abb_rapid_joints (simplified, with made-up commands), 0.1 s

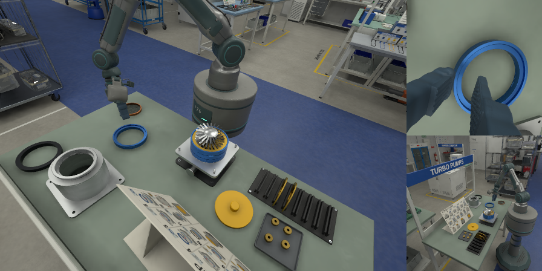R joints 26 42 108 29 41 -41, 510 -144 80, 2 34 -94, 15 93 34, 25. Torso joints 241. Base. Camera 740 572 647, -53 -49 -69, -74 66 10
MoveAbsJ [25.7,42.3,107.9,29.0,41.0,-41.0], v10, fine, tool0;
g_MoveTo 25.0;
Set_torso [240.9];
Set_base [0.0,0.0,0.0];

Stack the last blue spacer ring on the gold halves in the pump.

MoveAbsJ [25.6,42.6,107.7,27.9,38.1,-39.0], v150, fine, tool0;
Set_base [0.1,0.0,0.0];
